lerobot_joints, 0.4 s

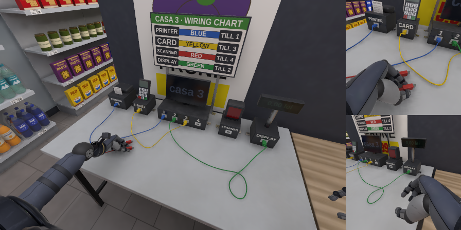R joints -20 65 20 111 107 -53 1, 441 -332 178, -3 65 -76, 98 17 10, 15, tips 14 26 124, 15 68 125, 7 43 74, -10 40 66, -21 39 59. L joints -18 43 13 101 54 -38 44, 485 426 14, 36 -54 -76, -81 -59 4, 2, tips 15 -33 125, 16 -56 126, 7 -44 74, -10 -40 66, -21 -39 59. Torso joints 730. Base. Head 22 40. Camera 129 32 631, 71 29 -64, 38 -93 0
{"right_j1.pos": -20.3, "right_j2.pos": 65.0, "right_j3.pos": 20.1, "right_j4.pos": 110.7, "right_j5.pos": 107.1, "right_j6.pos": -52.7, "right_j7.pos": 0.9, "right_grip.pos": 15, "right_thumb_x.pos": 14.5, "right_thumb_y.pos": 25.8, "right_thumb_z.pos": 124.5, "right_index_x.pos": 15.3, "right_index_y.pos": 68.3, "right_index_z.pos": 125.3, "right_middle_x.pos": 6.7, "right_middle_y.pos": 43.1, "right_middle_z.pos": 73.8, "right_ring_x.pos": -9.7, "right_ring_y.pos": 40.0, "right_ring_z.pos": 66.1, "right_little_x.pos": -21.2, "right_little_y.pos": 38.6, "right_little_z.pos": 59.4, "left_j1.pos": -18.2, "left_j2.pos": 43.5, "left_j3.pos": 12.9, "left_j4.pos": 100.8, "left_j5.pos": 54.3, "left_j6.pos": -38.2, "left_j7.pos": 44.4, "left_grip.pos": 2, "left_thumb_x.pos": 15.1, "left_thumb_y.pos": -33.0, "left_thumb_z.pos": 124.6, "left_index_x.pos": 16.3, "left_index_y.pos": -56.1, "left_index_z.pos": 126.4, "left_middle_x.pos": 6.5, "left_middle_y.pos": -43.6, "left_middle_z.pos": 74.0, "left_ring_x.pos": -10.3, "left_ring_y.pos": -40.1, "left_ring_z.pos": 66.4, "left_little_x.pos": -21.2, "left_little_y.pos": -39.1, "left_little_z.pos": 59.3, "t1.pos": 730.1, "forward.pos": 0.0, "left.pos": 0.0, "turn_left.pos": 0.0, "pan.pos": 22.0, "tilt.pos": 39.9}

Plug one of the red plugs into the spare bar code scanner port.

{"right_j1.pos": -20.3, "right_j2.pos": 65.0, "right_j3.pos": 20.1, "right_j4.pos": 110.7, "right_j5.pos": 107.1, "right_j6.pos": -52.7, "right_j7.pos": 0.9, "right_grip.pos": 15, "right_thumb_x.pos": 14.8, "right_thumb_y.pos": 26.2, "right_thumb_z.pos": 124.3, "right_index_x.pos": 14.8, "right_index_y.pos": 68.5, "right_index_z.pos": 125.3, "right_middle_x.pos": 6.7, "right_middle_y.pos": 43.1, "right_middle_z.pos": 73.9, "right_ring_x.pos": -9.8, "right_ring_y.pos": 39.9, "right_ring_z.pos": 66.1, "right_little_x.pos": -20.5, "right_little_y.pos": 38.8, "right_little_z.pos": 59.1, "left_j1.pos": -18.4, "left_j2.pos": 43.7, "left_j3.pos": 13.4, "left_j4.pos": 101.6, "left_j5.pos": 54.2, "left_j6.pos": -38.9, "left_j7.pos": 45.0, "left_grip.pos": 0, "left_thumb_x.pos": 15.2, "left_thumb_y.pos": -40.2, "left_thumb_z.pos": 121.4, "left_index_x.pos": 17.1, "left_index_y.pos": -48.8, "left_index_z.pos": 122.7, "left_middle_x.pos": 6.5, "left_middle_y.pos": -43.7, "left_middle_z.pos": 69.8, "left_ring_x.pos": -10.3, "left_ring_y.pos": -40.0, "left_ring_z.pos": 61.8, "left_little_x.pos": -20.3, "left_little_y.pos": -39.1, "left_little_z.pos": 56.1, "t1.pos": 730.1, "forward.pos": 0.0, "left.pos": 0.0, "turn_left.pos": 0.0, "pan.pos": 22.0, "tilt.pos": 39.9}
